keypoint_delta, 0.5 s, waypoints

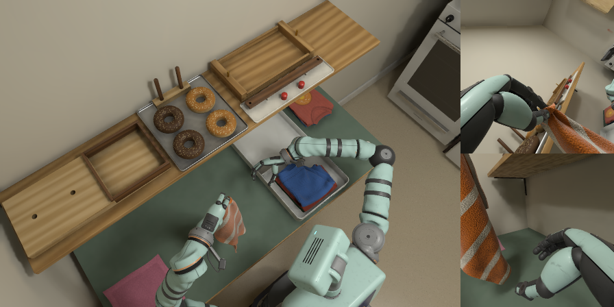R 115 1246 509, -34 61 -71, -94 -17 30, 49, tips 13 8 104, 18 70 105, 3 71 105. L -24 929 313, 21 70 68, -34 71 -62, 0, tips 16 -36 103, 18 -49 106, 4 -45 103. Base. Camera 1473, -1 89 45, 100 1 0

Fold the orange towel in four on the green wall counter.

R489517511490454469484452480t500500500i500500500m500500500 L487514497528498493534498489t499488495i499513494m500502499 B500500500
